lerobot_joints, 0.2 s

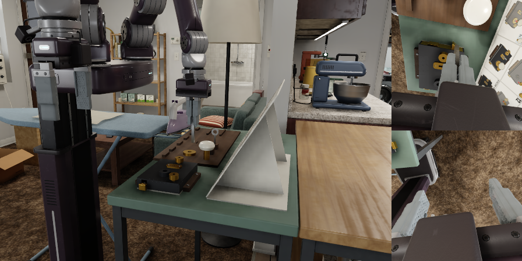R joints 66 12 21 117 1 31 -67, 190 -478 248, 1 1 -100, 0 -100 -1, 94. L joints -45 49 -2 109 -1 25 130, 344 -96 151, 0 1 -100, 100 -10 0, 7. Torso joints 872. Base. Camera 532 -983 352, -19 95 -25, 98 20 1
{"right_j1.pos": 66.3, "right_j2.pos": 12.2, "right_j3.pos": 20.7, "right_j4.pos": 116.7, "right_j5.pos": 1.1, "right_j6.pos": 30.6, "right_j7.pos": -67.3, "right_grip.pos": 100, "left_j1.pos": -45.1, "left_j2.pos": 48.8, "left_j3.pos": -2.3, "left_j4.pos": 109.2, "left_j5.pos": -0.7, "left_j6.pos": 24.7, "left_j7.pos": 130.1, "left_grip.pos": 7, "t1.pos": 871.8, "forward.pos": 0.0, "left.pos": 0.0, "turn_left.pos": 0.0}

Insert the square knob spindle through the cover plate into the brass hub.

{"right_j1.pos": 66.3, "right_j2.pos": 12.2, "right_j3.pos": 20.7, "right_j4.pos": 116.8, "right_j5.pos": 1.2, "right_j6.pos": 30.7, "right_j7.pos": -67.3, "right_grip.pos": 100, "left_j1.pos": -52.6, "left_j2.pos": 53.4, "left_j3.pos": -4.0, "left_j4.pos": 100.5, "left_j5.pos": 0.5, "left_j6.pos": 30.2, "left_j7.pos": 136.5, "left_grip.pos": 0, "t1.pos": 871.8, "forward.pos": 0.0, "left.pos": 0.0, "turn_left.pos": 0.0}
